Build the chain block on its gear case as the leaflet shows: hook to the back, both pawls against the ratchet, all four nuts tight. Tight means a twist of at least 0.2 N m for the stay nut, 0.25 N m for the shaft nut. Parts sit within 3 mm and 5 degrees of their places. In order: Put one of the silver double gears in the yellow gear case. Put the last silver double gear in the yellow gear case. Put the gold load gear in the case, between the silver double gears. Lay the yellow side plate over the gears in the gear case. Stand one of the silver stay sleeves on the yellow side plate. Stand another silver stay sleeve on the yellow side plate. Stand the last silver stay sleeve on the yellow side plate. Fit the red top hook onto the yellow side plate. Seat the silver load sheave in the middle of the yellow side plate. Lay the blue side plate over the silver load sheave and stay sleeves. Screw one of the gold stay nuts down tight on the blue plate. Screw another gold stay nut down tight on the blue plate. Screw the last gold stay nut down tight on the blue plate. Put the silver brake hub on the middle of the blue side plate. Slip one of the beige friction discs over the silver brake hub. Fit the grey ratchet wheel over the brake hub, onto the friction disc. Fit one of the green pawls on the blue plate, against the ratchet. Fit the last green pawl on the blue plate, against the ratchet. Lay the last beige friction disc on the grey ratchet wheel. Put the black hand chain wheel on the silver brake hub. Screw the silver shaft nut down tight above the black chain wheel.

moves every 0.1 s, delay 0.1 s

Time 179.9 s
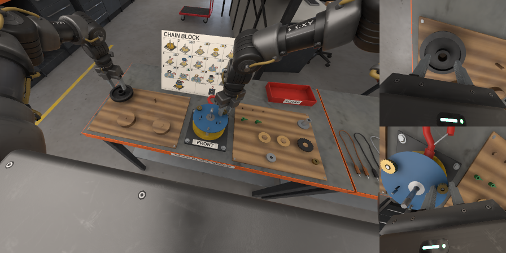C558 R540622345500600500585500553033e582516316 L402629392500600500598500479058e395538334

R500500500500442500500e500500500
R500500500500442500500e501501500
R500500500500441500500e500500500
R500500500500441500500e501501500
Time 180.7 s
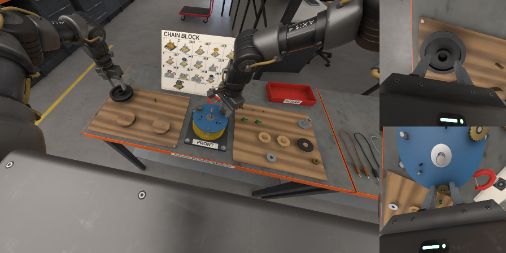C558 R540622345500600500435500576033e581515315 L402629392500600499598500479058e395538334

R500499500500445500487
R500500500500463500500
R501500500500483500500
hold
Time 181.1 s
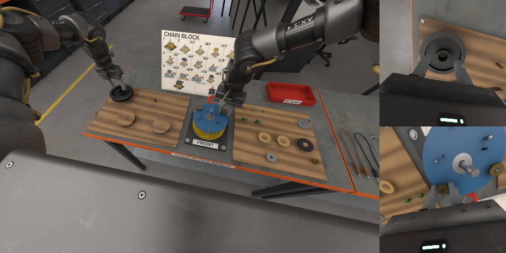C558 R540622345500600500406500534025e579512315 L402629392500600500598500479058e395538334

R500500500500499500500
hold
R500500500500500500495
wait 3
R500500500500523500500
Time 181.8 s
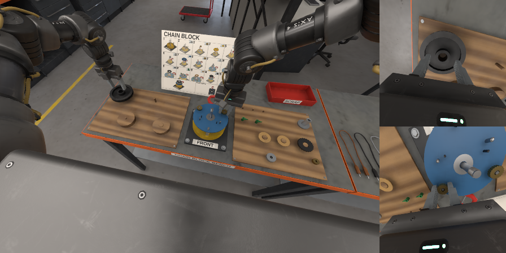C558 R540622345500600500405500532025e578512315 L402629392500600500598500479058e395538334

R500500500500546500500
R500500500500559500500
R501500500500560500500
R501500500500560500500e509510502
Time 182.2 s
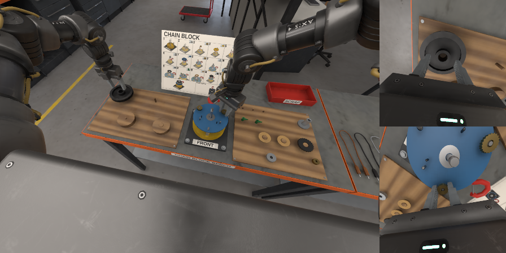C558 R540622345500600500440500580025e581515315 L402629392500600499598500479058e395538334

R501500500500560500500
R501500500500560500500
R501500499500560500500
R501499499500560500500
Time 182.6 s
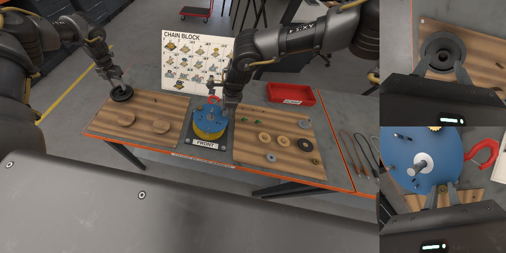C558 R540622345500600500518500598025e584520316 L402629392500600499598500479058e395538334

R501499499500560500500
R501499499500561500500e506510501
R501499499500560500500
R501499499500560500500
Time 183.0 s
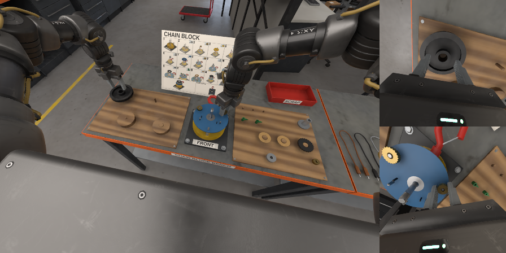C558 R540622345500600500585500553025e587525317 L402629392500600499598500479058e395538334

R500499498500560500500
R500499498500560500500e503508501
R500499498500560500500e500500500
R500499498500560500500
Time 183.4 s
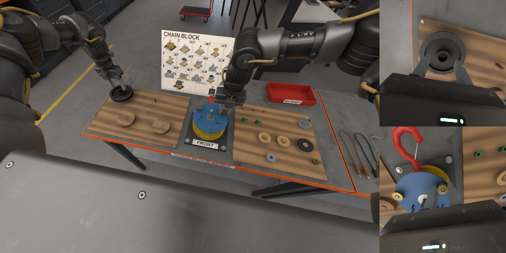C558 R540622345500600500596500474025e589529317 L402629391500600499598500479058e395538334

R500499498500560500500e498498500
R500499498500561501500
R499499499500561501500e498497500
R499499499500560501500e498498500
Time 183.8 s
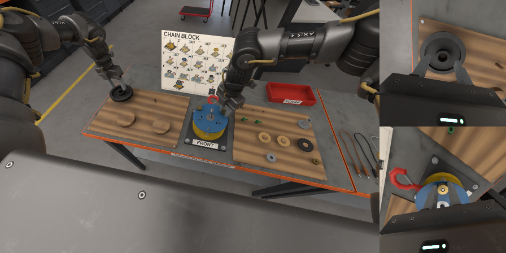C558 R540622345500600500536500407025e589530317 L402629392500600499598500479058e395538334

R499499499500560500500
R499499499500560500500e500500500
R499499499500561501500e499499500
R499499499500561501500e499498500
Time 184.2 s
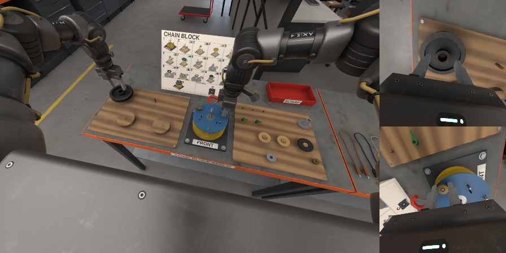C558 R540622345500600500465500406025e589530317 L402629392500600499598500479058e395538334

R499499500500560501500e500500500
R499499500500560500500
R500499500500556500510
R500499500500537501509
